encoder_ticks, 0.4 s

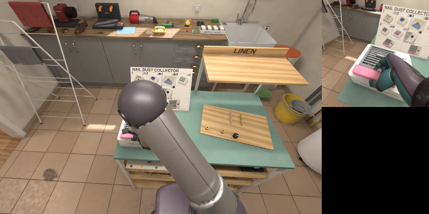R joints -53 47 -12 122 6 -32 54, 424 330 110, 2 49 -87, 100 -4 0, 18, tips 15 24 124, 16 68 125, 7 45 63, -10 42 56, -22 42 51. Torso joints 805. Base. Camera 19 159 847, 64 3 -76, 4 -100 0
1447,2577,1909,3431,2120,1683,2658,18,15,24,124,16,68,125,7,45,63,-10,42,56,-22,42,51,805,0,0,2048

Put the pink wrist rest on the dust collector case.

1449,2586,1911,3428,2120,1676,2659,2,16,35,122,17,56,122,7,45,63,-10,42,56,-21,41,51,805,0,0,2048
